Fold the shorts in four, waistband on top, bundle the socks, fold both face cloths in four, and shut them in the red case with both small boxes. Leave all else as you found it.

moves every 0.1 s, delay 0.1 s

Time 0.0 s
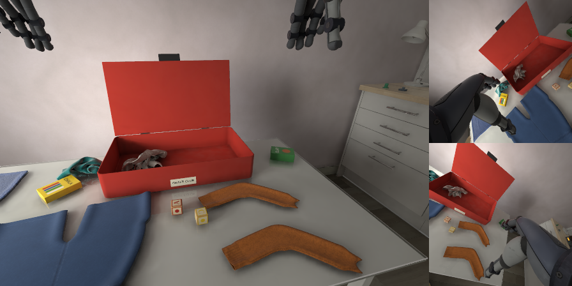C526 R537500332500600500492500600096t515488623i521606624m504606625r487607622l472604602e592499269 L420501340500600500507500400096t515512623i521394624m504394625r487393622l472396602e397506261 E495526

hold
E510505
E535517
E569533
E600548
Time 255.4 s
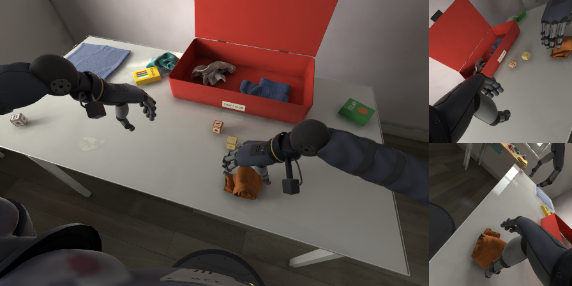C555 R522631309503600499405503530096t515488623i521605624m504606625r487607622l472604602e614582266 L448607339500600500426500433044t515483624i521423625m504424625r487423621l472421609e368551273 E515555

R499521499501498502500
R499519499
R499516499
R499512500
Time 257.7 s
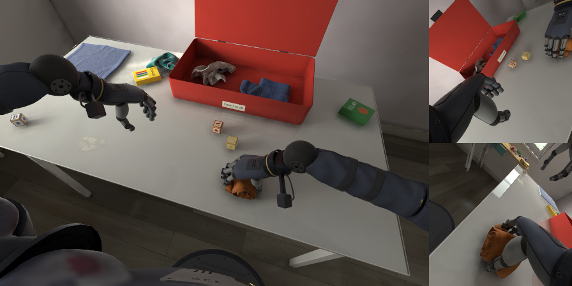C555 R521646308499600500404499527084t515500626i521596627m504602625r487597622l472597606e612589263 L448607339500600500426500433044t515483624i521423625m504424625r487423621l472421609e368551274 E515555

Rt501511500i500496500m500497500
R500502500t501516500i500494500m500496500l500499500
R500502500i500494500m500496500r500499500
R500502500t501514499i500494500m500496500r500497500l500498501
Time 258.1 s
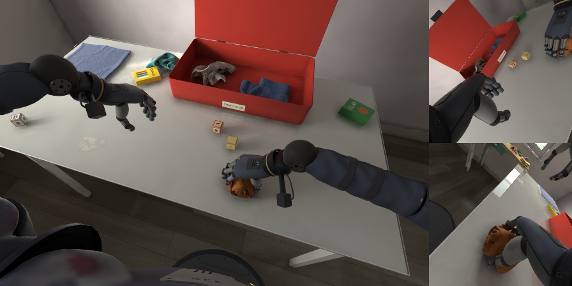C555 R521645308500600500404500527068t515509627i520588627m504596626r487595622l472596607e612589263 L448607339500600500426500433044t515483624i521423625m504424625r487423621l472421609e368551274 E515555

R500502500t501511498i500496499m500497500r500497500l500498501
R500501500t500509498i500496499m500496500r500496500l500497502
Rt500514495i500487497m500486498r500492500l500492502
R500501500t500507497i500489498m500487499r500485500l500485501
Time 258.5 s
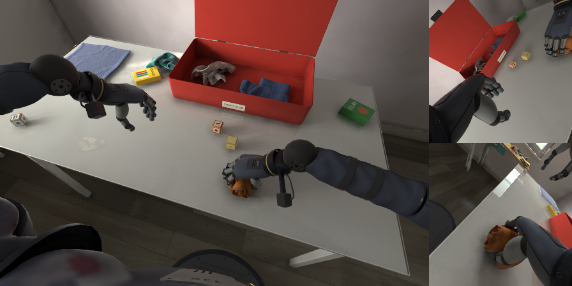C555 R521645308500600500404500527049t516523625i520581626m504592626r487592622l472593608e612589263 L448607339500600500426500433044t515483624i521423625m504424625r487423621l472421609e368551274 E515555

R500501500t499485500i501504500m500494500r500493500l500495500
Rt499468501i501520500m500508500r500506500l500508498
Ri501522500m500511501l500509499
Rm500507500
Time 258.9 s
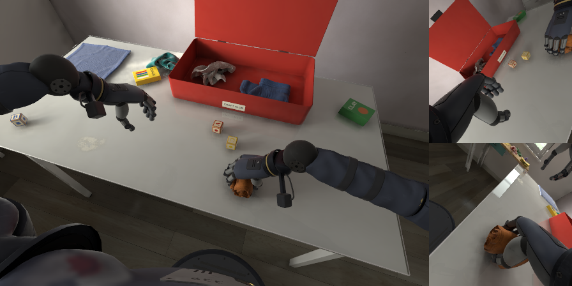C555 R521646308500600500404500527053t515514624i521581626m504583625r487583622l472586609e612589263 L448607339500600500426500433044t515483624i521423625m504424625r487423621l472421609e368551274 E515555

Rt500499500i500501500m500503500l500501500
Rt500504500i499496500
hold
Rt500502500i500498500
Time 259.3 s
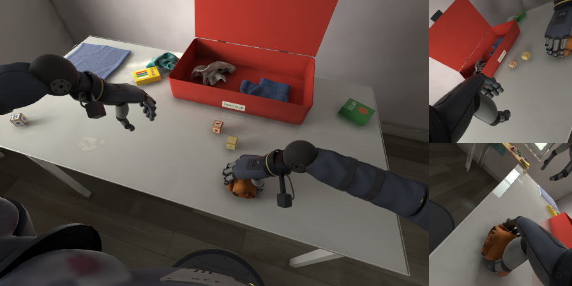C555 R521646308500600500404500527074t515501624i521592625m504590625r487590622l473589609e612589263 L448607339500600500426500433044t515483624i521423625m504424625r487423621l472421609e368551274 E515555

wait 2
Rm500501501
hold
Rt500503500i500498500m500500501r500496500l500498500
Rt501508501i500496501m500499500r500494500l500495500
Rt501513500i500493500m500497499l500496500
Rt501519499i500490500m500494499r500496500l499499499
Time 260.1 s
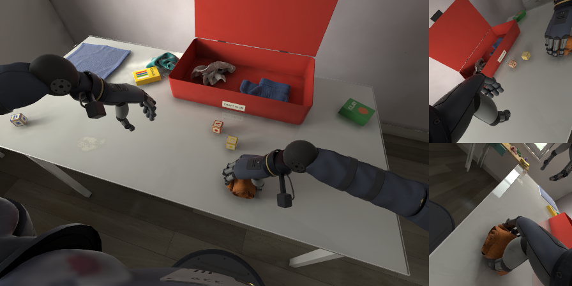C555 R521645308500600500404500527068t515506624i521588625m504590626r487587622l473586610e612589263 L448607339500600500426500433044t515483624i521423625m504424625r487423621l472421609e368551274 E515555

Rt501522497i499487499m500492499r500496500l499500498
R500501500t499495500i500501500m500497500r500500499l499504498
Rt499486501r500501500l500499499
Rt499483501i500508500m500501501l499503499
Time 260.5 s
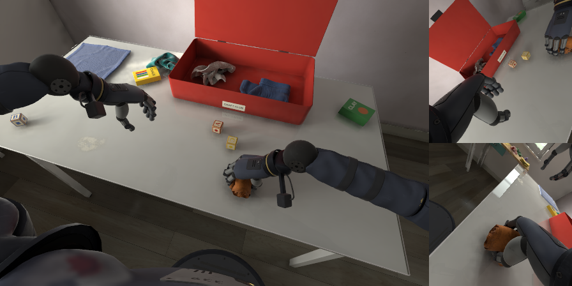C555 R521646308500600500404500527039t516526623i521577625m504583624r487582622l473582611e612589263 L448607339500600500426500433044t515483624i521423625m504424625r487423621l472421609e368551274 E515555

Rt500490500
Rt500494500i500501500
Rt500503500i500495500m500496500r500496500l500497500
Rt500512500m500498500r500495500l500495500
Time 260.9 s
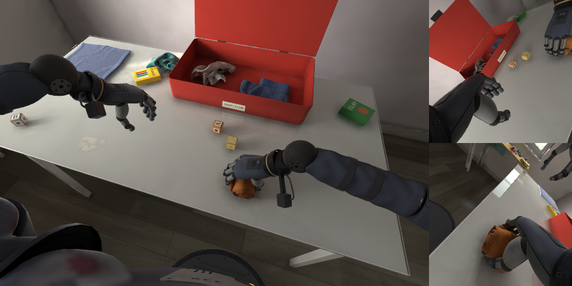C555 R521646308500600500404500527062t515507624i521585625m504583625r487584622l472586609e612589263 L448607339500600500426500433044t515483624i521423625m504424625r487423621l472421609e368551274 E515555

Rt501521499i500492500m500496500
Rt502526496i500489499m500494499r500496500l500496500
Rt502522496i500489499m500492499r500495500l500495500
Rt501515496i500489498m500491499r500492500l500493500
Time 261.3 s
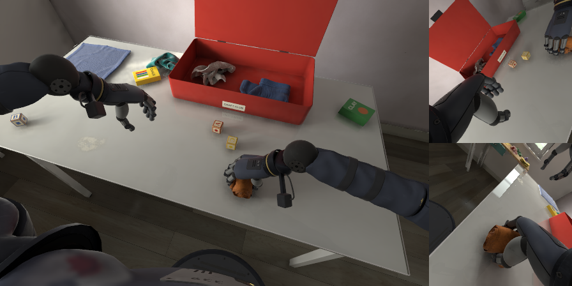C555 R521646308500600500404500527037t516525623i521576625m504579625r487579622l472580609e612589263 L448607339500600500426500433044t515483624i521423625m504424625r487423621l472421609e368551274 E515555

Rt498489503i500500501m500497501r500496500l500496500
Rt498492503i500501501m500501501r500494500l500495500
Rt499500500i500498500m500501500l500496500
Rt500505500i500498500r500496500l500496500
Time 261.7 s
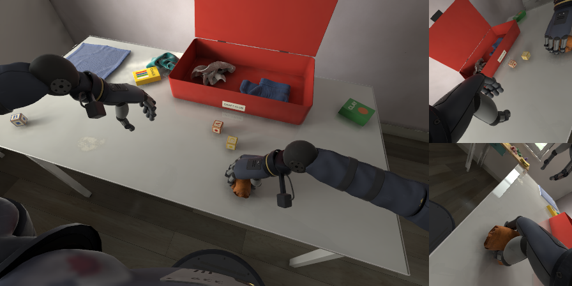C555 R521646308500600500404500527029t515527624i521570625m504573625r487572622l472574609e612589263 L448607339500600500426500433044t515483624i521423625m504424625r487423621l472421609e368551274 E515555

R500502500t500502500i500499500
R500501500t501508498i500495499m500497500r500498499
Rt502517495i500491498m500494500r500498499l500498500
Rt502518494i500490498m500494499
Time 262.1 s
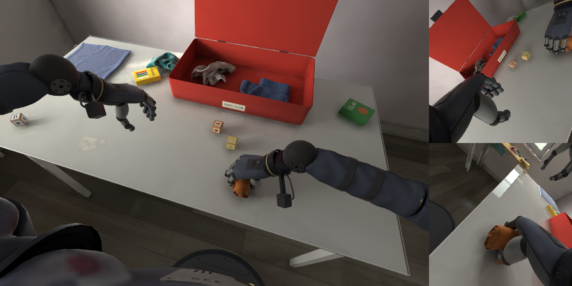C555 R521646308500600500404500527024t516531623i521568625m504572624r487568622l473570609e612589263 L448607339500600500426500433044t515483624i521423625m504424625r487423621l472421609e368551274 E515555

Rt501514495i500491498m500495499r500498500l500498500
Rt501512496i499490498r500497500l500498500
Rl500498500
Rt501513495m500497499r500497500l500498500
R501502500i500490497m500496499l500498500
Rt501514495
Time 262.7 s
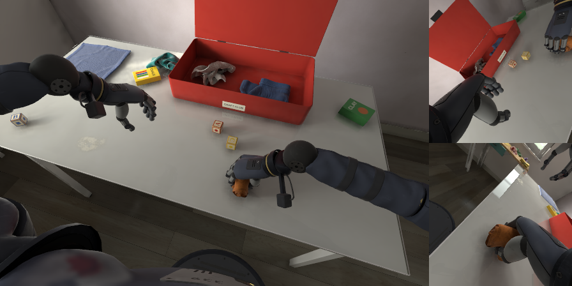C555 R521646308499600500404499527013t516538622i521565625m504567624r487565622l473566609e612589263 L448607339500600500426500433044t515483624i521423625m504424625r487423621l472421609e368551274 E515555

hold
Rr501498500
Ri500489498l500499500
Ri500489497
Rm500496499
Rt501515495r500498500
hold
Rt501515494i499489497
Rm500496499r500498499l500499500
Ri499488497
Rt501515494
hold
R500500500500500500500r500498500
R501496500m500496499
R501490500500501500500
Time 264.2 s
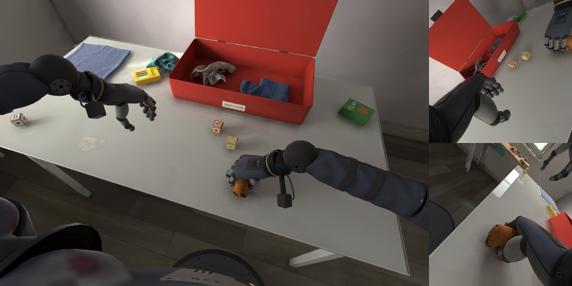C555 R521646308499600500404499527012t516538622i521565625m504566624r487563622l473563609e612589263 L448607339500600500426500433044t515483624i521423625m504424625r487423621l472421609e368551274 E515555

R501482501500502500500t501516494
R501477501500502500500l500499500
R502475501501504500500
R504474502501507501500m500496499
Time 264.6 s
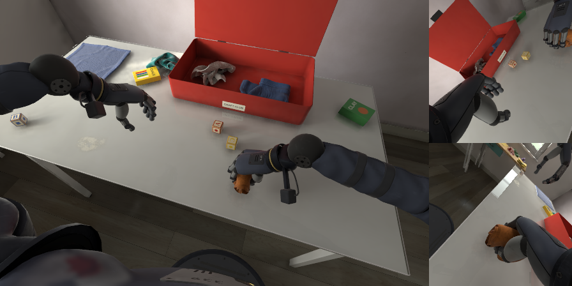C555 R522639308499600500404499529012t516538623i521565625m504565624r487563622l473563609e614587263 L448607339500600500426500433044t515483624i521423625m504424625r487423621l472421609e368551274 E515555

R508474504501512502500
R511475505502515503500r500498499
R514476506502517503500
R516478507502517503500i500487496
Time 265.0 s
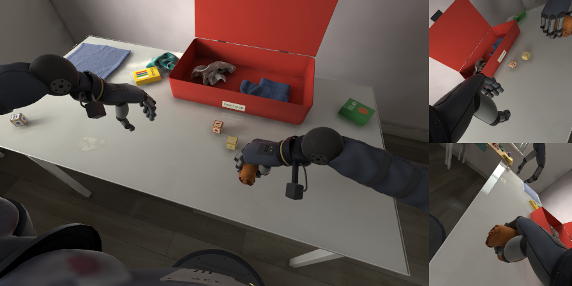C555 R524628310497600503410496544012t515538623i521565625m504565625r487563622l473562609e617583261 L448607339500600500426500433044t515483624i521423625m504424625r487423621l472421609e368551273 E515555

R518481508502517502500
R519483509502517502500
R520485509502517503500
R521487510502517503500
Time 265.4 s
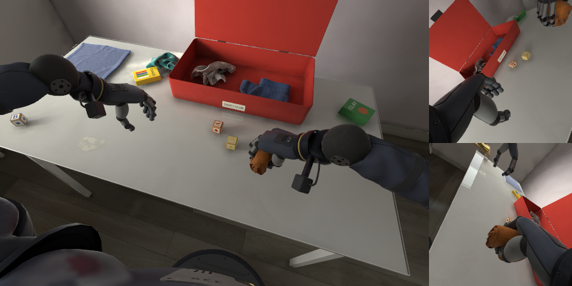C555 R533619314494600507427491567012t514538622i521564625m504566625r487562622l473562609e622581255 L448607339500600500426500433044t515483624i521423625m504424625r487423621l472421609e368551273 E515555

R520489510502518502500
R519491510503518502500
R518492509503517501500
R518492509503517501500i499488497
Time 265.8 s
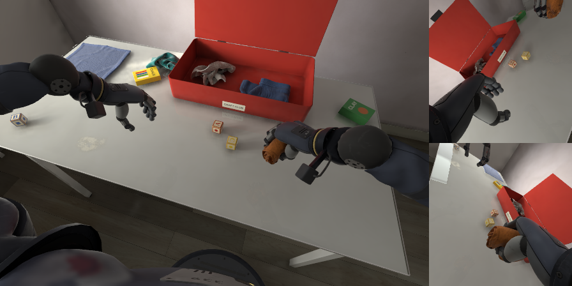C555 R541614319492599513447485583011t513538622i522564625m504566625r487562622l473562609e625581250 L448607339500600500426500433044t515483624i521423625m504424625r487423621l472421609e368551273 E515555

R519493510503517501500t504515495i499489497e502499495
R519494510503517500500r500497500e502499497
R519494511503518500500t504515495l500499500
R519494512504518500500t504513495
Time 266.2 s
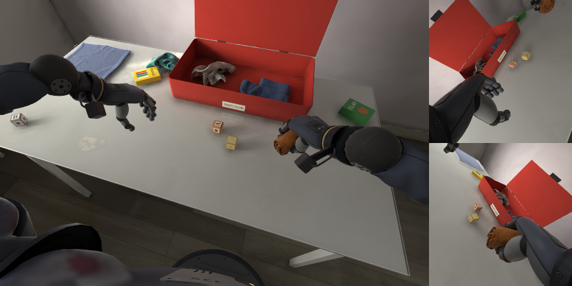C555 R549611323496598519469481593011t513538623i521564625m504566625r487562622l473562609e626581247 L448607339500600500426500433044t515483624i521423625m504424625r487423621l472421609e368551274 E515555

R519495512504517500500t504512496i499490497
R520496512503517501500t504511496i499491497
R518497511503516501500t504510497
R516498510503514500500i499492498m500497499
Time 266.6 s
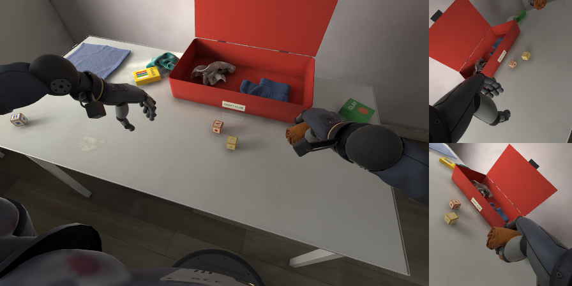C555 R558609329500597524494476597012t513538623i521563625m504565625r487561622l473561609e625582247 L448607339500600500426500433044t515483624i521423625m504424625r487423621l472421609e368551274 E515555

R513499508502511500500
R511499507501509500500
R509500505501508500500t503510497
R507500504501506500500t503509497i500493498
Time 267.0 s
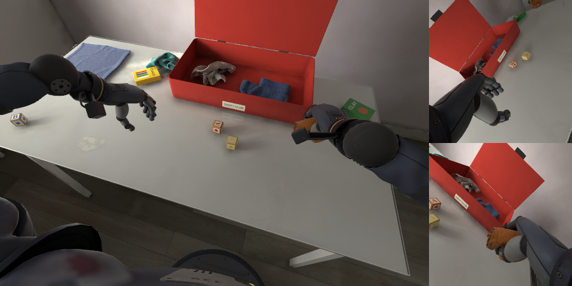C555 R563609332503596526508474596012t513537623i521563625m504565625r487561622l473561609e624584248 L448607339500600500426500433044t515483624i521423625m504424625r487423621l472421609e368551273 E515555

R503500502501503500500
Rt503508497
R500500500t503508498i500494499
hold
Rt504510497i499493498
Rt503509498r501498499l500499500
Rt503508498i499494498 B501500501
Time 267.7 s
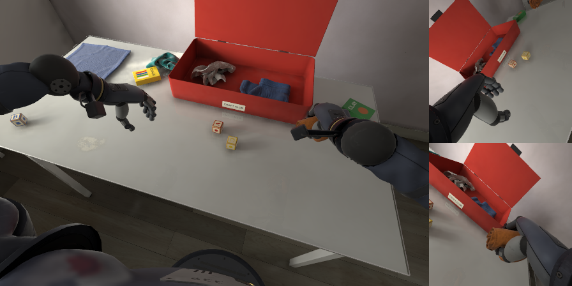C555 R565609333504596527513473595013t513536623i522563626m504565625r487561622l473561609e624585248 L448607339500600500426500433044t515483624i521423625m504424625r487423621l472421609e368551273 E515555

Rt503507498i500495498 B502500504
Rt503506498m500498500r500498500 B504500507
Ri500496499 B505500510
B507500512
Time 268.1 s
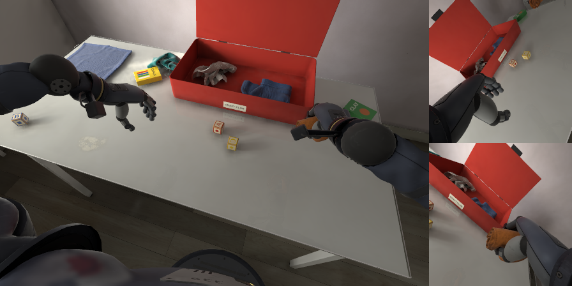C555 R565609333504596527513472595013t513536624i521563625m504565625r488560622l473561609e623585249 L448607339500600500426500433044t515483624i521423625m504424625r487423621l472421609e368551274 E515555

Rt503508498i499495499 B508500514
B509500515
B509500516
Rt502507498 B509500517
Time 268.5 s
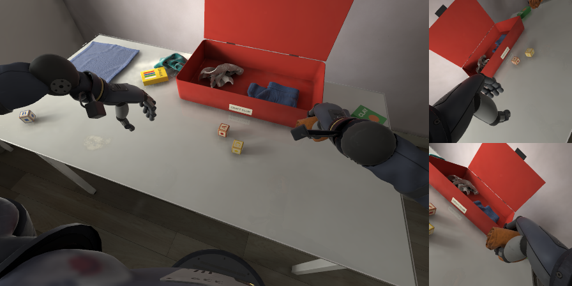C555 R565609333504596527513473595013t514536624i521563626m504565625r487560622l473561609e624585248 L448607339500600500426500433044t515483624i521423625m504424625r487423621l472421609e368551273 E515555

Rt502506499i500495499 B510500517
Rt502505499i500496499 B510500517
B510500517
Rt502505499r500498499 B509500516
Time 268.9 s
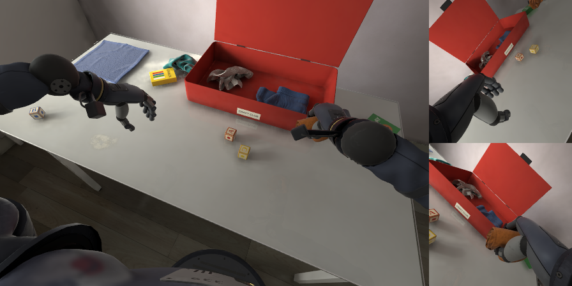C555 R565609333504596527513473595014t514535624i521563626m504564625r487560622l473561609e624585249 L448607339500600500426500433044t515483624i521423625m504424625r487423621l472421609e368551274 E515555

Rt501503499i500497499m500499500 B508500514
B507500513
Rt501502500 B506500511
B505500508
